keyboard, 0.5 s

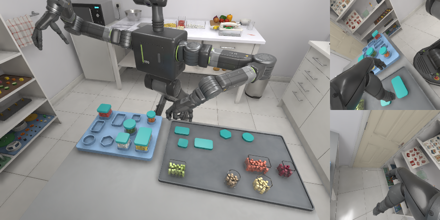R -531 273 802, 0 100 0, -77 0 -63, 96, tips 15 -12 123, 21 106 124, 4 106 125, -13 107 122, -28 104 102. L 73 541 575, 0 100 0, 98 0 -19, 82, tips 15 1 124, 24 -96 126, 6 -96 125, -10 -40 66, -22 -39 60. Base. Camera 644, 0 65 76, 100 0 0

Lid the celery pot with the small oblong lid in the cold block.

L> d11 f9
